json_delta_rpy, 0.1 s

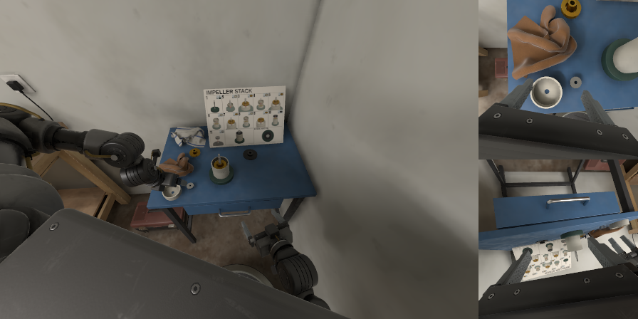R 346 20 870, 67 57 -47, -65 76 0, 110. L 382 399 881, 42 6 -90, 15 -99 0, 94. Base. Head 18 50. Camera 123 24 1457, 61 20 -77, 31 -95 0

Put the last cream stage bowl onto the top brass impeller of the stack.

{"left": {"position": {"x": -3.1, "y": 4.5, "z": -2.8}, "rotation": {"roll": -0.2, "pitch": 0.0, "yaw": 0.3}}}
